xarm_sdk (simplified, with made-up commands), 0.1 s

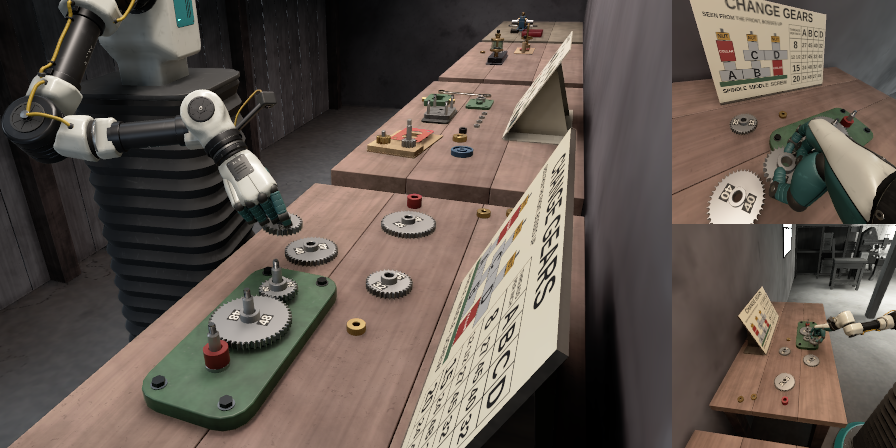R 431 -437 960, 37 24 -90, 54 -84 0, 12, tips 19 28 107, 17 65 109, 6 45 63, -10 43 56, -22 42 51. Base. Camera 709 -1219 1354, -21 87 -44, 97 22 -3
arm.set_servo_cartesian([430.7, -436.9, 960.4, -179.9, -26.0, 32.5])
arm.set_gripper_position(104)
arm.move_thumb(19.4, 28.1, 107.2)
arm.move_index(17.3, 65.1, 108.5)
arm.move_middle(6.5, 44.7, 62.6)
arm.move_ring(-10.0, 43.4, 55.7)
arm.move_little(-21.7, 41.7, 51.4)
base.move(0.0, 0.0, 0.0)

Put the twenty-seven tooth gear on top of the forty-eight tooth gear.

arm.set_servo_cartesian([432.2, -484.5, 969.1, -180.0, -25.9, 22.1])
arm.set_gripper_position(0)
arm.move_thumb(20.7, 50.2, 95.4)
arm.move_index(22.2, 43.5, 94.2)
arm.move_middle(6.5, 44.7, 62.5)
arm.move_ring(-10.3, 42.9, 55.8)
arm.move_little(-21.3, 41.7, 51.4)
base.move(0.0, -0.1, 0.0)
